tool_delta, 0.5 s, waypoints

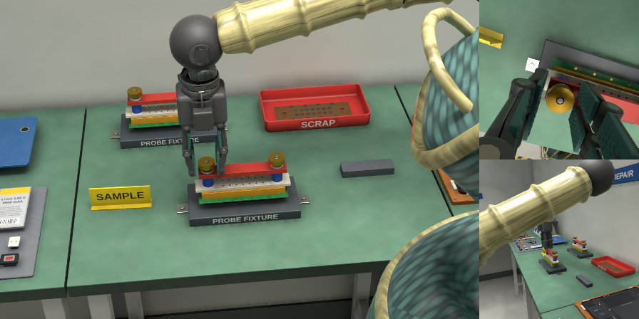R -83 848 1105, 0 100 0, 100 0 10, 37. Camera 963, -2 61 79, 100 3 0

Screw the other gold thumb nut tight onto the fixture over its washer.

R500500500501500384500
